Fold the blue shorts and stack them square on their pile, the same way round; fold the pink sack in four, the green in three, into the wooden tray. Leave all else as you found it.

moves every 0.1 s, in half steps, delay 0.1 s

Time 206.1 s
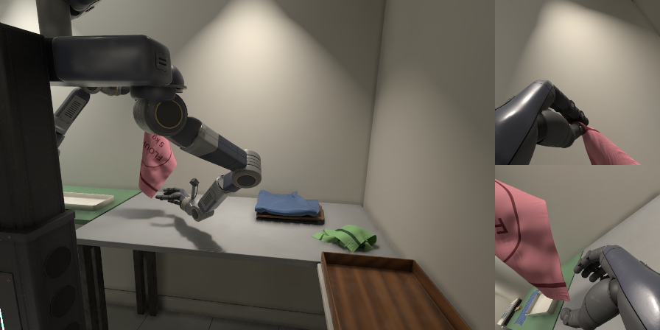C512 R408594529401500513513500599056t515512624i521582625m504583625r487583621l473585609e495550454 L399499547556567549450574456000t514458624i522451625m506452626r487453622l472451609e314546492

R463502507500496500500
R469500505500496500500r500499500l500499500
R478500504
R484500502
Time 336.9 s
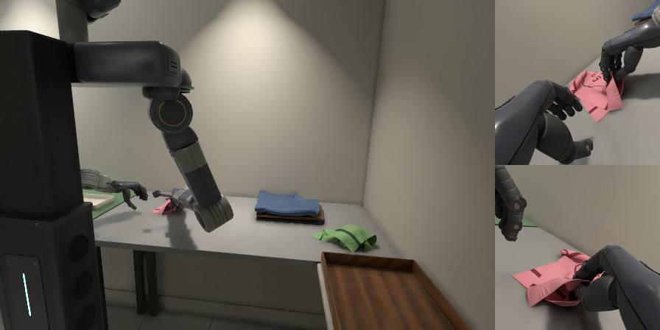C512 R415615549467581549490446583000t510552619i520554625m503560626r487551621l473554609e470578434 L382607537530591530454541421045t515483624i521423625m504423625r487422622l472420609e286552466

R495500504513506498500
R497500502510506497500 L502500499
R498500501507504500500
R499500498504502499500
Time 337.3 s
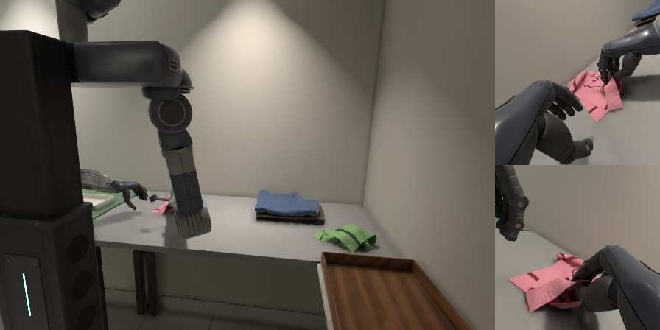C512 R414615551470577556493439579000t510552619i520554625m503559626r487551621l473554609e459581430 L382607537530591530454541421045t515483624i521423625m504423625r487422622l472420609e287552467

R499500498503502500500
hold
hold
hold
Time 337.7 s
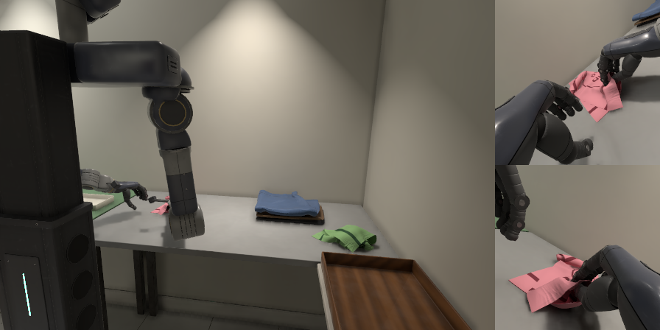C512 R414616551470576557494439579000t510552619i520554625m503559626r487551621l473554609e456582429 L382607537530591530454541421045t515483624i521423625m504423625r487422622l472420609e287552467

R502498496 L498496497
R502498493499500498500 L493494498
R506498491 L490492497498502501500
R505498489498500497500 L486490498
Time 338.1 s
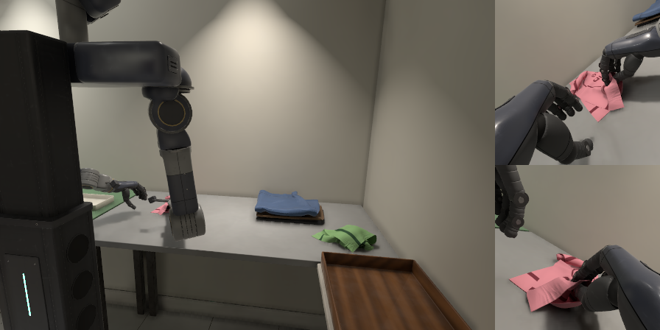C512 R414616550471577557493439579000t510552619i520554625m503559626r487551621l473554609e457581428 L381606537530591529453540421045t515483624i521423625m504423625r487422622l472420609e285550467

R505500486498500497500 L483486497500502503500
R505498484498500497500 L480484497
R508498484496502495500 L479484498500500503500
R505500484495502496500 L477484499497500502500
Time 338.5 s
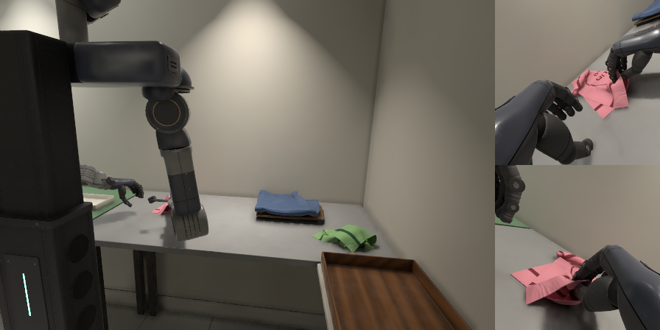C512 R416616547474579555492441581000t510552619i520554625m503559626r487551621l473554609e459581426 L376603537528592528452539421045t515483624i521423625m504423625r487422622l472420609e282545467

R505500484496500498500 L479484498498502504500
R505500484498500497500 L479484498
R507498485496500495500 L478484497500502503500
R507498485496500495500 L478484497498502501500
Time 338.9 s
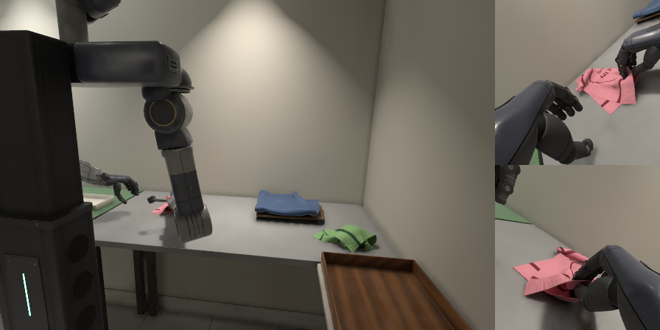C512 R417616545476581553490444582000t511552619i520554625m503559626r487551621l473554609e463580425 L371600536527593527450537422045t515483624i521423625m504423625r487422622l472420609e278537468

R505500484498500497500 L479484498498502501500
R505500484498502497500 L479484498498502504500
R507500485498502497500 L483486497
R505498489496500498500 L486490498
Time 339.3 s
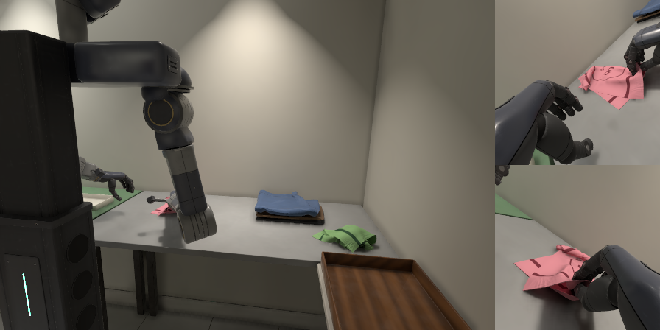C512 R418616542479583552490446583000t511552619i520554625m503559626r487551621l473554609e465580423 L367597536525593525448535422045t515483624i521423625m504423625r487422622l472420609e275530469

R503500490 L489492498
R501500492499500498500 L493494498498500501500
L496496498
hold
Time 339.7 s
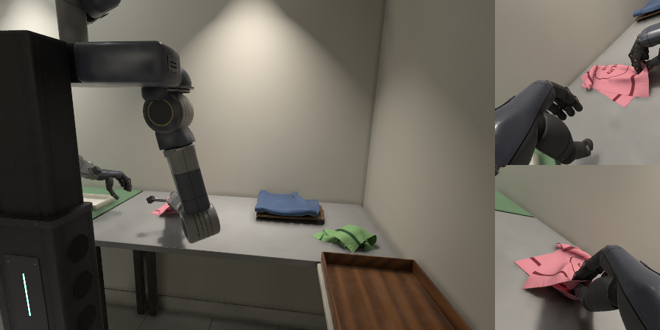C512 R418616540479584550489447584000t511552619i520554625m503559626r487551621l473554609e467579423 L365596536525594524448534422045t515483624i521423625m504423625r487422622l472420609e274527469

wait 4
R503498498
hold
hold
L502498499
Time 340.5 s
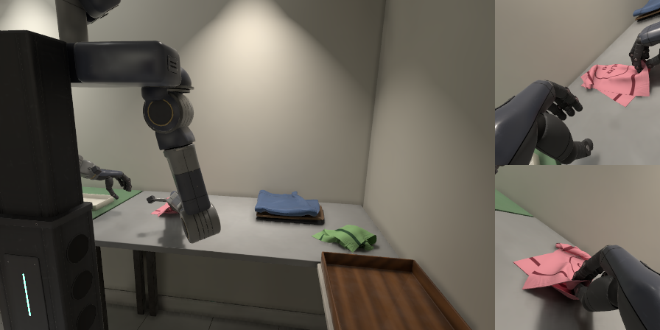C512 R419616540480584550489447584000t511552619i520554625m503559626r487551621l473554609e467579423 L365596536525594524448534422045t515483624i521423625m504423625r487422622l472420609e274527469

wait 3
Rt508519489i500484493m501489495r500501500
R500498497t506506497i500491496m501492496r500503500l500503500
R500496497t505488504i500503500m501499499r500508500l500506500
R500494497t504482505i500506501m501501499r500508500l499508500
Rt505477505i500510501m501503499r500508500l500507500
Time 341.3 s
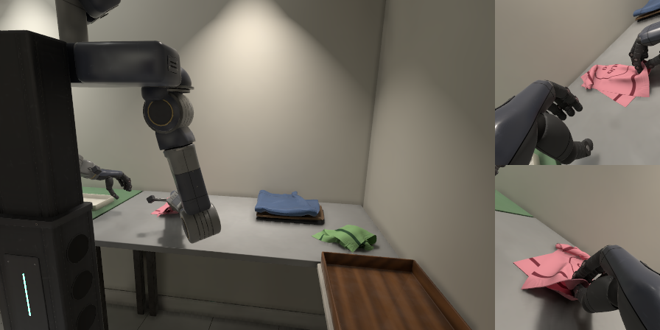C512 R419615540480584550489447584000t512543622i521557625m504560626r487558621l473559609e467579423 L365596536525594524448534422045t515483624i521423625m504423625r487422622l472420609e274527469

R502496496t504482503i500508501l500506500
Rt501493501i500504500m500503500r500504500l500504500
R500498497t499500500
hold
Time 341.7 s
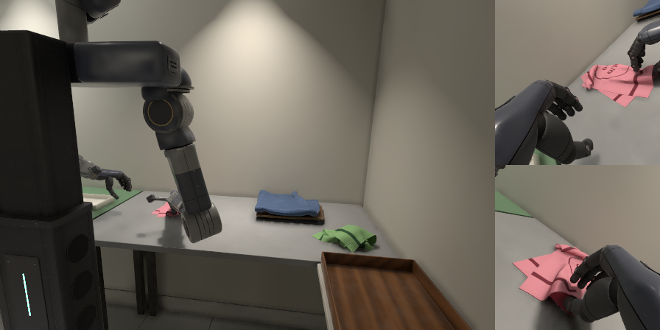C512 R419615540480584550489447584019t515529625i521564625m504563625r487564621l472566609e468579423 L365596536525594524448534422045t515483624i521423625m504423625r487422622l472420609e274527469

hold
R500498497t500501500
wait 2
R501498492l500501500
R502498486t500499500i500501500m500502500r500501500l500502500e514496495
R505496479e521494492
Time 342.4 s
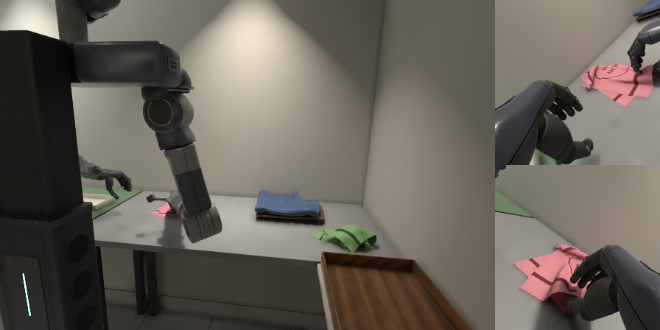C512 R419615539480584550489447584019t515530625i521564625m504564625r487564621l472566609e469578422 L365596536525594524448534422045t515483624i521423625m504423625r487422622l472420609e274527469

R506496474t500497500i500502500m500503500r500503500l500502500e522492486
R506494471i500502500e525488484
R506494468t500497500i500503500m500502500r500503500l500503500e531486488
R506492474e530488493
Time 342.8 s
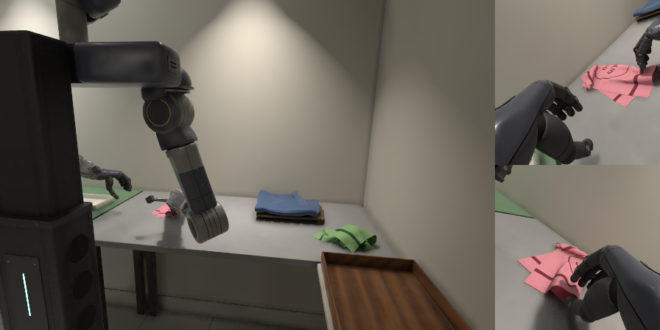C512 R420614534480584550489447584024t515527625i521566625m504567625r487567621l472568609e475576419 L365596536525594524448534422045t515483624i521423625m504423625r487422622l472420609e274527469

R504490482t500497500i500503500m500502500r500502500l500503500e527488500
R502488486499496498500m500502500
R502488489496492498500t500497500i500502500m500503500r500502500l500502500
R503488490495490496500
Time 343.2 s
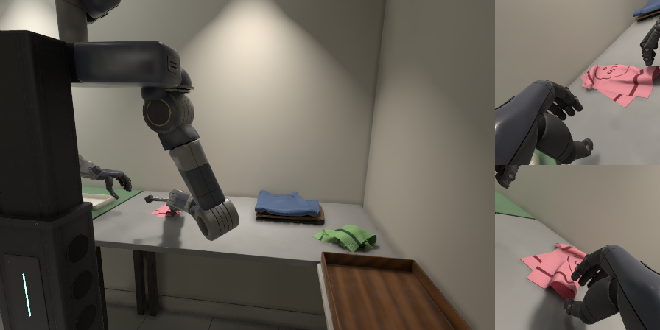C512 R421611530479585549486448584030t515524625i521569625m504569625r487570621l472572609e482573420 L365596536525594524448534422045t515483624i521423625m504423625r487422622l472420609e274527469

R501486492494486495500t500498500i500502500m500502500r500503500l500502500
R501482494491482494500r500502500
R501480494491480494500t500498500i500503500m500502500r500502500l500503500
R502480496490476493500i500502500m500502500
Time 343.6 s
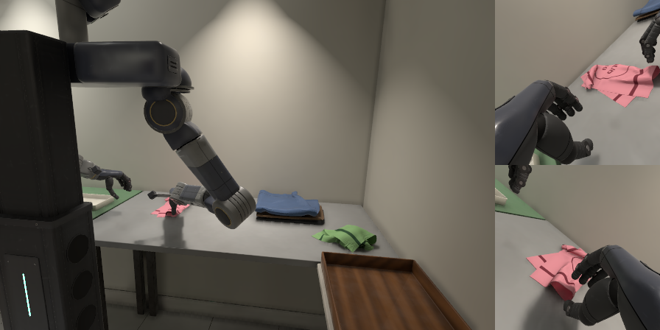C512 R421609529477588542475454585034t514522625i521571625m504571625r487572621l472574609e495565431 L365596536525594524448534422045t515483624i521423625m504423625r487422622l472420609e274527469

R500480497490476493500t501498500i500502500m500502500r500502500l500502500
R499480498490478493500
R500482497491480494500t500498500i500501500m500501500l501501500
R502486499494484495500m500501500r500501500
